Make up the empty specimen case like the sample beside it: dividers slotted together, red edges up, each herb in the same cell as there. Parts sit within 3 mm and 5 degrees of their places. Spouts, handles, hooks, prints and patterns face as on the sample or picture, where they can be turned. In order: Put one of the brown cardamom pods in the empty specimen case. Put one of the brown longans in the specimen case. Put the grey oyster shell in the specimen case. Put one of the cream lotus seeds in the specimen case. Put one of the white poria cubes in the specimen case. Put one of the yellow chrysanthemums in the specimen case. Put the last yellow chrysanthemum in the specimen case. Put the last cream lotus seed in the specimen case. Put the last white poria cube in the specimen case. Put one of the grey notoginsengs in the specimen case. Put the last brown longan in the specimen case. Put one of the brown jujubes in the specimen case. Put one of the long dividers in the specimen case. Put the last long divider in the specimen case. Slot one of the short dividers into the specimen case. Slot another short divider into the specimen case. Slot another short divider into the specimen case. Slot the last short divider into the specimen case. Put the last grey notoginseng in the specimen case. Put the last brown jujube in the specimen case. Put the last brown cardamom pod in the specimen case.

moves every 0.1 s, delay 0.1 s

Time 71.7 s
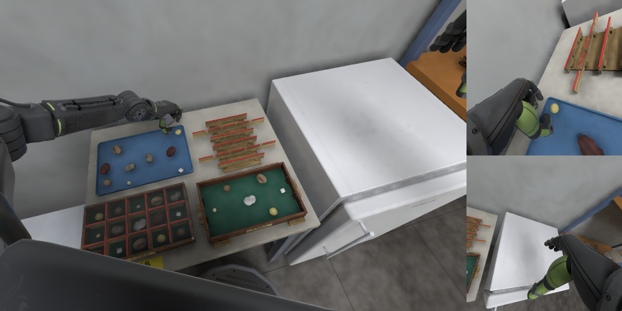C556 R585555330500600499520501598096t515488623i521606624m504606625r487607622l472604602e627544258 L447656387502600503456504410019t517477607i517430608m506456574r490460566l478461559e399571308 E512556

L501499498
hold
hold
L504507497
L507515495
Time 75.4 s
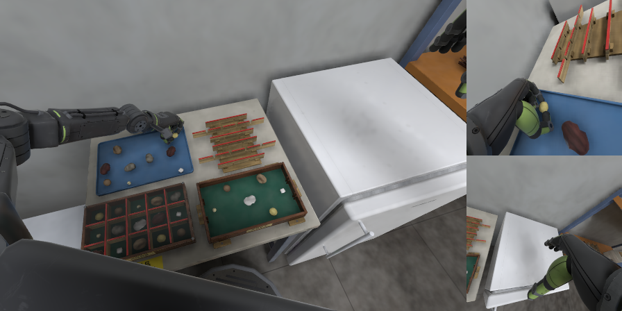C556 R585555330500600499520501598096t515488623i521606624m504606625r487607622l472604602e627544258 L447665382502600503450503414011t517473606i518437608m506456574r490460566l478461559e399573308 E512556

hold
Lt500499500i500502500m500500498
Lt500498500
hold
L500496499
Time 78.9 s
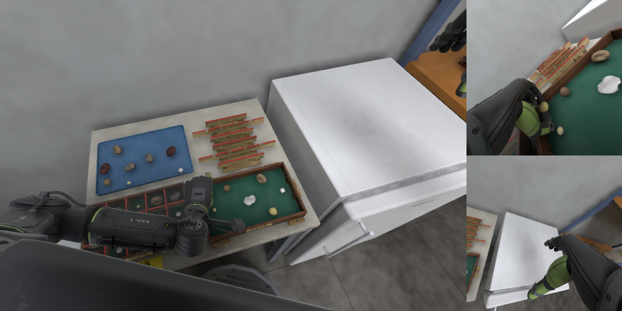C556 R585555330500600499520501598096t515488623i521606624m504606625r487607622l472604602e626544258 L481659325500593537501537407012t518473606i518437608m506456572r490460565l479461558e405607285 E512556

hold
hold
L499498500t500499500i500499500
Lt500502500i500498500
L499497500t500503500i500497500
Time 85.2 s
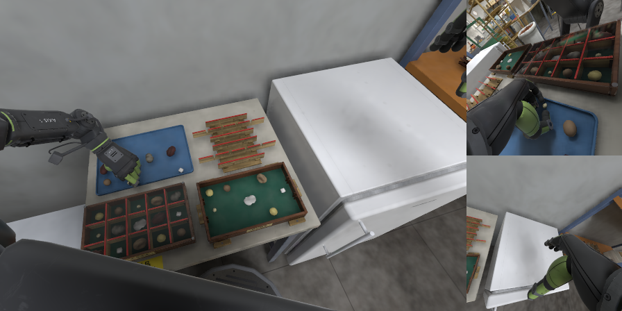C556 R585554330500600499520501598096t515488623i521606624m504606625r487607622l472604602e627544258 L416663334499600490413504548009t518470606i518436608m506457574r490460566l478461560e389565301 E512556

L494501502
L495501502
L495502502
L495502502
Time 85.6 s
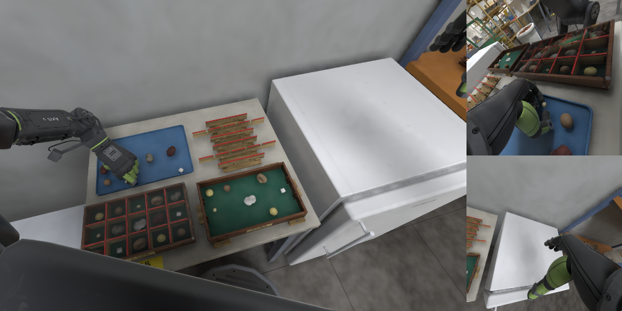C556 R585554330500600499520501598096t515488623i521606624m504606625r487607622l472604602e627544258 L414664336498599489413504549009t518470606i518436608m506457574r490460566l478461560e391566303 E512556

L495502501
L497500500
hold
Lt500501501
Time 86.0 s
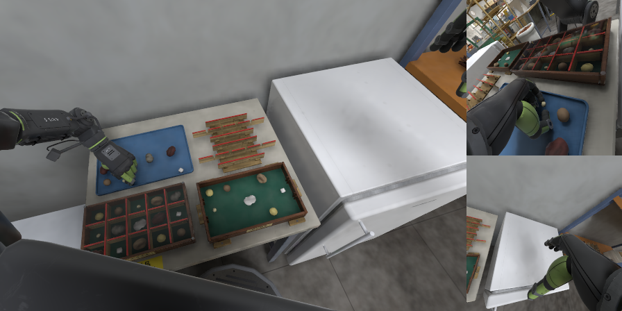C556 R585554330500600499520501598096t515488623i521606624m504606625r487607622l472604602e627544258 L412665337498599489413504549008t518470606i518436608m506457574r490460566l478461560e392567303 E512556

hold
hold
Lt500499501i500502500
Lt500496501i500505500
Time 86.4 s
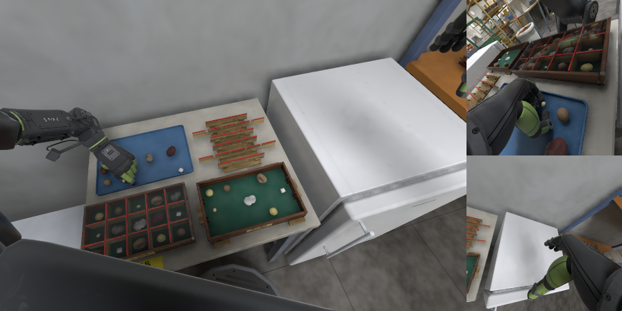C556 R585554330500600499520501598096t515488623i521606624m504606625r487607622l472604602e627544258 L412665337498599489413503549009t518470606i518436608m506457574r490460566l478461560e392567303 E512556

hold
Lt500496500i501505500
Li501505500
L501500499i501505500
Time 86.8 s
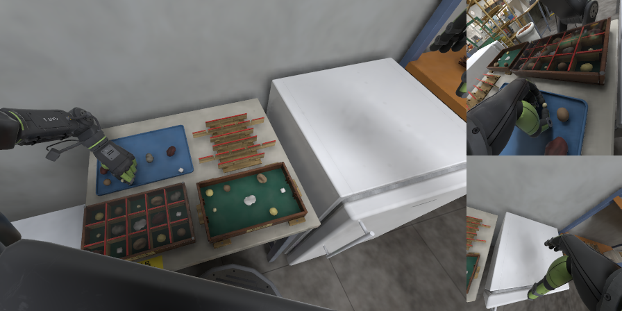C556 R585554330500600499520501598096t515488623i521606624m504606625r487607622l472604602e627544258 L412665337498599489413503549002t518466606i518441608m506457574r490460566l478461560e392567303 E512556

Lt500503500i500505500
Lt500501499i500501499m500500499r500500499l501500499
Lt500497499i500502498m500500497r500500497l501500497
Lt500497499i500500499
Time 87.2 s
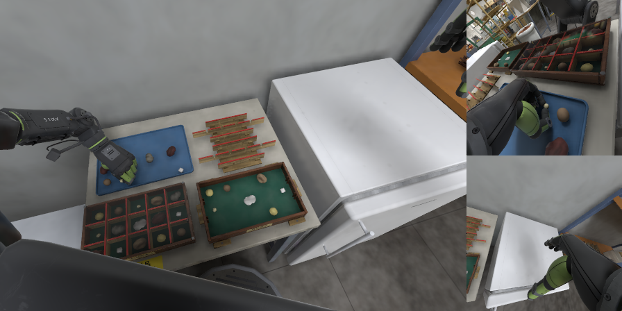C556 R585554330500600499520501598096t515488623i521606624m504606625r487607622l472604602e627544258 L412665337498599489413503549001t518467606i519445608m507457574r490460566l478461560e392567303 E512556

Li500501500m500500497r500500497l500500497
Lt500499500i500501500m500500497r500500497
Lm500500497r500499498l500499498
Li500502500
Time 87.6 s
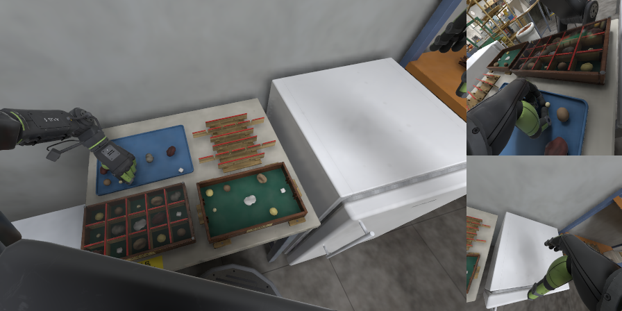C556 R585554330500600499520501598096t515488623i521606624m504606625r487607622l472604602e627544258 L412665337498599489413504549000t518464605i519446607m507456570r490460562l479461556e392567303 E512556

Lt500499500r500499499
hold
Lt500502500i500496500m500500502r500500501l500500501
Lt500505502i499491501r500500503l500500502
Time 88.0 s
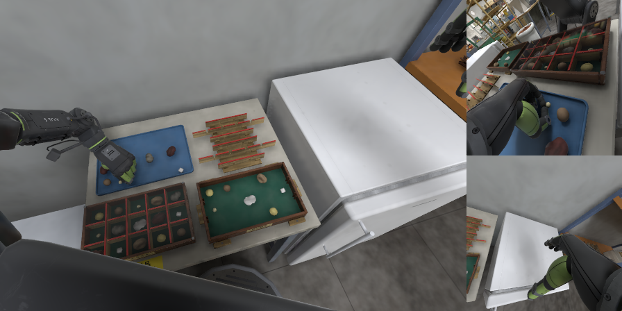C556 R585554330500600499520501598096t515488623i521606624m504606625r487607622l472604602e627544258 L412665337498599489413504549000t518463605i519448607m507456568r490459561l479460555e392567303 E512556

Lt500507503i499489501m500500502r500500504
Lt500507503m500500502r500500502l500500502
Lt499506502i499496500m499500504r500500502
Lt499505501l500500502
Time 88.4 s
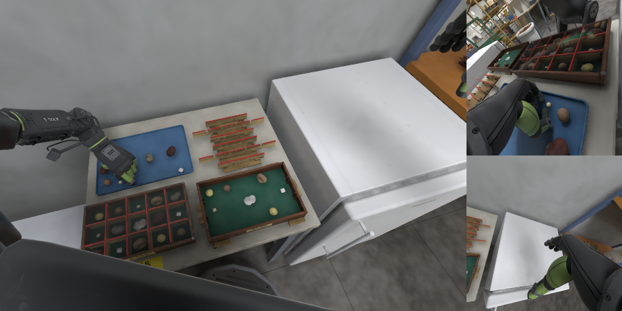C556 R585554330500600499520501598096t515488623i521606624m504606625r487607622l472604602e627544258 L412665337498599489413504549006t518468607i518437608m507457571r490459564l478460557e392567303 E512556

Lt500504500m500500502
Lt500503500r500501501l500501501
L499499499
L500494499l501501501
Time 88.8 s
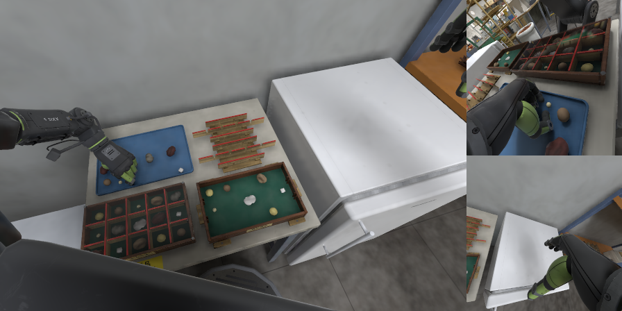C556 R585554330500600499520501598096t515488623i521606624m504606625r487607622l472604602e627544258 L412665337498599489413503549010t517471606i518436608m506457574r490460566l478460559e392567303 E512556

L500481499
L501470499t500499500
L501466498t500498500
L501471498
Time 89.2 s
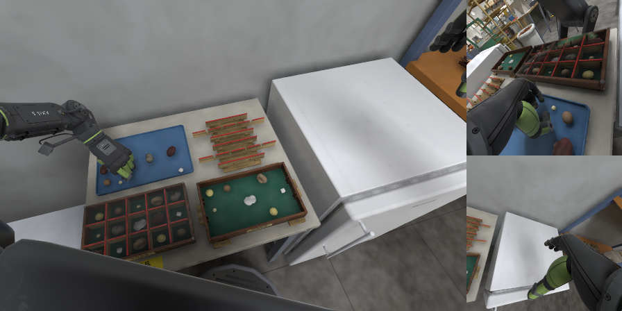C556 R585554330500600499520501598096t515488623i521606624m504606625r487607622l472604602e627544258 L412656337498599490413503549011t517472606i518436608m506457574r490460566l479461560e389563301 E512556

L500484498
L500495499
hold
hold
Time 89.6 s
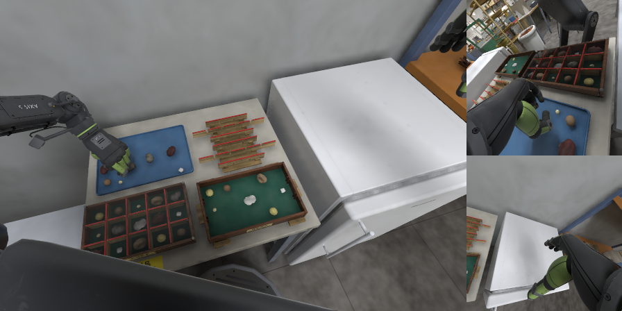C556 R585554330500600499520501598096t515488623i521606624m504606625r487607622l472604602e627544258 L412651337498599489413503549010t517471606i518436608m506457574r490460566l479461560e386558299 E512556

hold
hold
L501498499
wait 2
L501501498500507499500t500499500i500501500
L501502497501514498500t500498499i500502499l500500499
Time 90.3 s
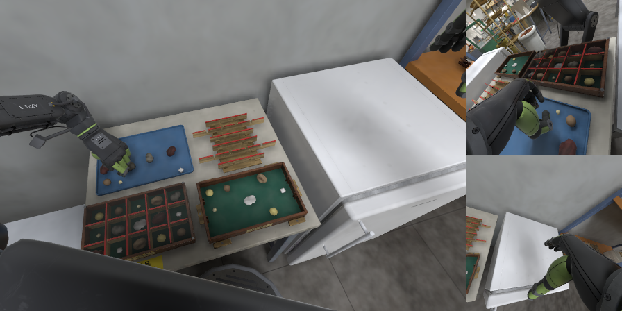C556 R585554330500600499520501598096t515488623i521606624m504606625r487607622l472604602e627544258 L412651337498599489413503549010t517471606i518436608m506457574r490460566l479461560e386558299 E512556

L501503497502517498500t500499500i500501500l500500499
L500503497502517498500l500500501
L500503497501517499500l500500501e510502511
L500503497501517499500
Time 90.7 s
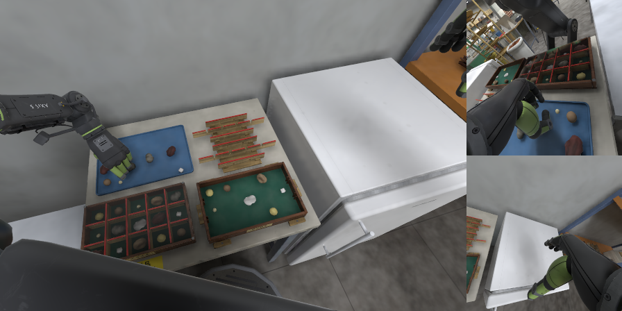C556 R585554330500600499520501598096t515488623i521606624m504606625r487607622l472604602e627544258 L412652336499600492427505568008t517469606i518436608m506457574r490460566l479461559e388560301 E512556

L500503498502517498500
L500504497502517498500
L500503497501516498500
L500503497501516498500
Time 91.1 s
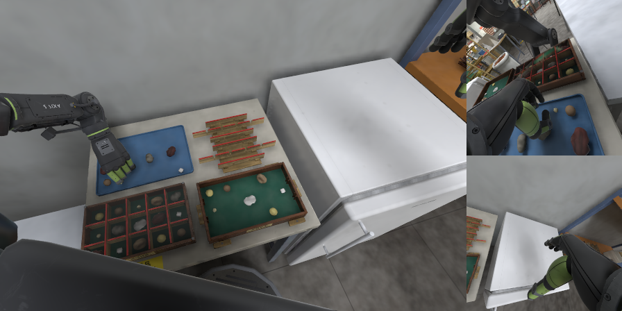C556 R585555330500600499520501598096t515488623i521606624m504606625r487607622l472604602e627544258 L412654335499600494446504584008t517469606i518436608m506457574r490460566l479461560e391561304 E512556

L500503497502517499500
L501503497502516499500
L500501498501510499500
hold
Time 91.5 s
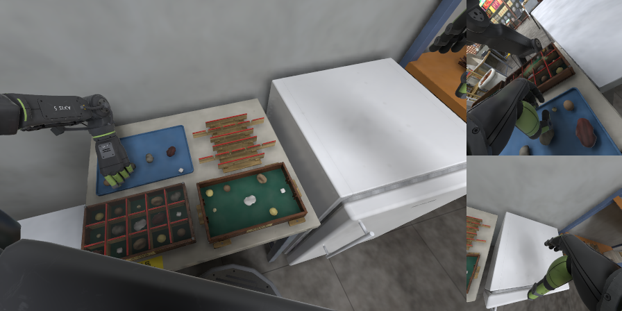C556 R585555330500600499520501598096t515488623i521606624m504606625r487607622l472604602e627544258 L412656334501600497469503595008t517469606i518436608m506457574r490460566l479461560e393561306 E512556

L500499499
hold
L500500499
L497508499
L495515499
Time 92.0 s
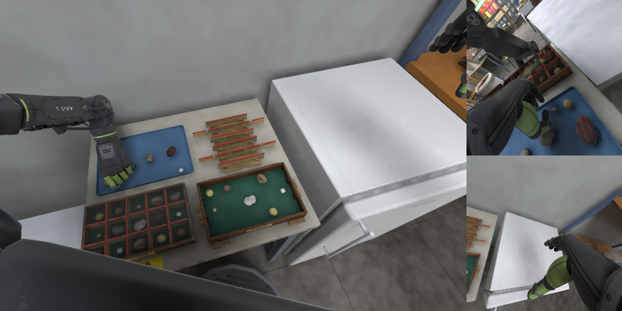C556 R585555330500600499520501598096t515488623i521606624m504606625r487607622l472604602e627544258 L412657334501600497471504596008t517469606i518436608m506457574r490460566l479461560e394561306 E512556

L496513499
L498508499500501500500
L500505500
L500504501
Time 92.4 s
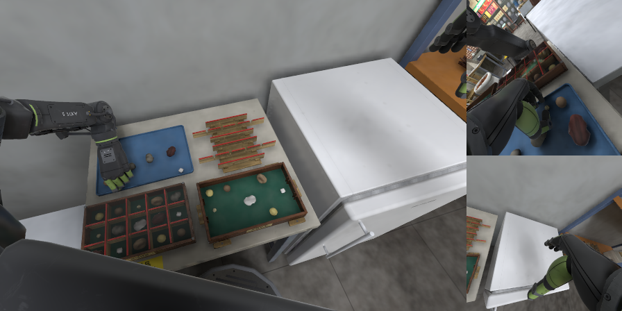C556 R585555330500600499520501598096t515488623i521606624m504606625r487607622l472604602e627544258 L410662334501600496472504596008t517469606i518436608m506457574r490460566l479461560e396565307 E512556

L499503503
L499502503
L499501504
L499501505
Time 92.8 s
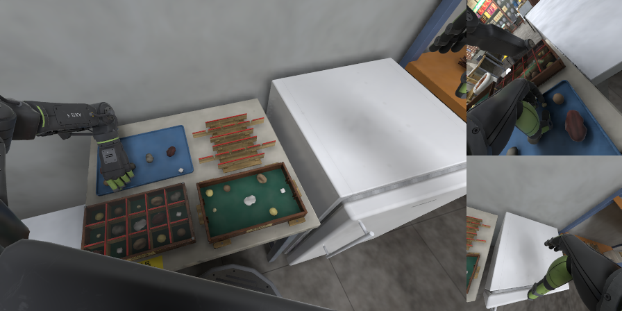C556 R585555330500600499520501598096t515488623i521606624m504606625r487607622l472604602e627544258 L410664336501600496472504596008t517469606i518436608m506457574r490460566l479461560e398567309 E512556

L498501505
L498502504501500500500
L499501502
hold
